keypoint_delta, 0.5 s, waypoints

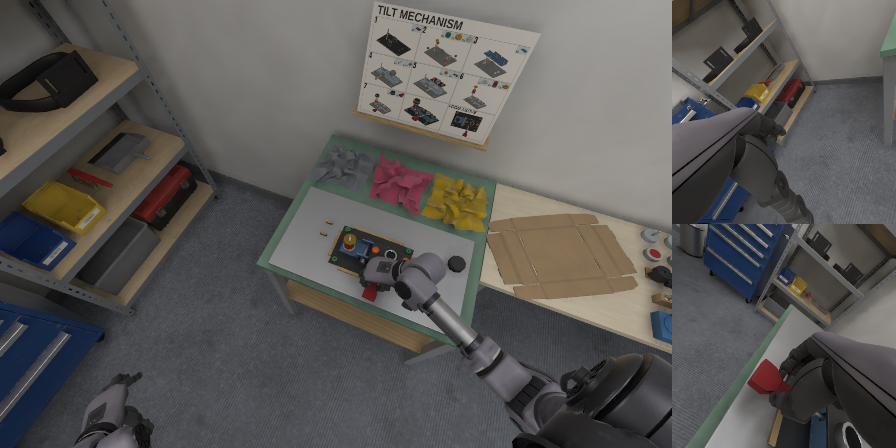R 113 849 273, 0 100 0, -92 0 39, 14, tips 19 33 123, 22 64 125, 5 60 123, -12 43 55, -28 41 51. L -447 779 -23, 0 100 0, 58 0 -81, 96, tips 15 12 123, 26 -105 124, 5 -106 125, -16 -106 122, -40 -102 103. Base. Head -36 60. Camera 1668, 0 87 50, 100 0 0

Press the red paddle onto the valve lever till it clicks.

R500499500506500497494500502t499496499i500505500m500505500r500501500l500500500 L500500500 B500500500 E500500
